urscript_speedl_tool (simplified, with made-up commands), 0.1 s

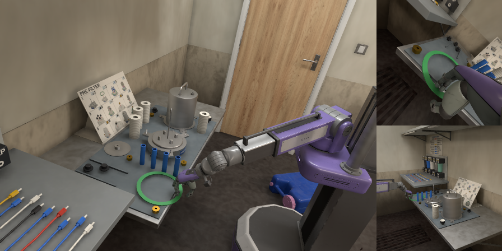R 93 831 871, 0 100 0, -98 0 22, 30, tips 15 25 122, 24 70 123, 6 69 122, -9 31 78, -18 32 70. Base. Camera 1555, 7 49 87, 99 -14 0

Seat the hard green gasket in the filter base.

speedl(in_tool([0.000, 0.000, 0.000, 0.00, 0.00, 0.00]), a=5)
rq_move(173)
set_thumb([0.000, 0.000, 0.000])
set_index([0.000, 0.000, 0.000])
set_middle([0.000, 0.000, 0.000])
set_ring([0.000, 0.000, 0.000])
set_little([0.000, 0.000, 0.000])
set_base([0.000, 0.000, 0.00])
